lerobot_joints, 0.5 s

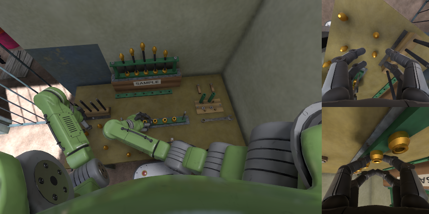R joints -60 11 13 61 96 126 157, 399 38 47, 40 -55 -74, 81 58 0, 22, tips 19 -16 146, 18 22 147, -18 6 142, -18 -6 142. L joints 27 -29 60 75 130 134 -49, 385 354 128, 0 0 -100, 88 47 0, 46, tips 18 31 147, 18 -31 147, -18 -30 147, -18 30 147. Torso joints 798. Base. Camera 93 -4 843, 43 -5 -90, -11 -99 0
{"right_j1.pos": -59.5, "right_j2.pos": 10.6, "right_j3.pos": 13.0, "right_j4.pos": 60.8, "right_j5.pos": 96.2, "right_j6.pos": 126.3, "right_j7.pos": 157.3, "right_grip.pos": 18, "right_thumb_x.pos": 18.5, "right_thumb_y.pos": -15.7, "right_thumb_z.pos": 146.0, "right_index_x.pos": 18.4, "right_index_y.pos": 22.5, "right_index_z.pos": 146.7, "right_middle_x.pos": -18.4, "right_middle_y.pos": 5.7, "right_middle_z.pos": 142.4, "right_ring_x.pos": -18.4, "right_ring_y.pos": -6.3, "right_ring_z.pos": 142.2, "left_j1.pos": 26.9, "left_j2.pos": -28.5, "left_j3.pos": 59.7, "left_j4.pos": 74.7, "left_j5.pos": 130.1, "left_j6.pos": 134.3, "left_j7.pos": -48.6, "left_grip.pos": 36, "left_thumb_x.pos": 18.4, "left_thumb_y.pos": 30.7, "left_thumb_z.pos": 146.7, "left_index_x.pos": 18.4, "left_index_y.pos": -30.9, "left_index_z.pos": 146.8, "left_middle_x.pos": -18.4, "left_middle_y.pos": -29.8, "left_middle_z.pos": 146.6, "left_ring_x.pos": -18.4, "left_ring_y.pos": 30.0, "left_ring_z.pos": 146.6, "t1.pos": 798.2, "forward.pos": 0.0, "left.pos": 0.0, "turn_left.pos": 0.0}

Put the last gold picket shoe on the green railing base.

{"right_j1.pos": -59.4, "right_j2.pos": 10.4, "right_j3.pos": 12.7, "right_j4.pos": 60.6, "right_j5.pos": 96.1, "right_j6.pos": 126.2, "right_j7.pos": 157.4, "right_grip.pos": 6, "right_thumb_x.pos": 18.6, "right_thumb_y.pos": -3.0, "right_thumb_z.pos": 141.2, "right_index_x.pos": 17.4, "right_index_y.pos": 3.0, "right_index_z.pos": 139.7, "right_middle_x.pos": -18.4, "right_middle_y.pos": -0.4, "right_middle_z.pos": 139.4, "right_ring_x.pos": -18.4, "right_ring_y.pos": -0.3, "right_ring_z.pos": 139.2, "left_j1.pos": 26.9, "left_j2.pos": -28.5, "left_j3.pos": 59.7, "left_j4.pos": 74.7, "left_j5.pos": 130.1, "left_j6.pos": 134.3, "left_j7.pos": -48.6, "left_grip.pos": 36, "left_thumb_x.pos": 18.4, "left_thumb_y.pos": 31.3, "left_thumb_z.pos": 146.7, "left_index_x.pos": 18.4, "left_index_y.pos": -31.1, "left_index_z.pos": 146.8, "left_middle_x.pos": -18.4, "left_middle_y.pos": -29.7, "left_middle_z.pos": 146.7, "left_ring_x.pos": -18.4, "left_ring_y.pos": 30.3, "left_ring_z.pos": 146.7, "t1.pos": 798.1, "forward.pos": 0.1, "left.pos": -0.1, "turn_left.pos": 0.0}
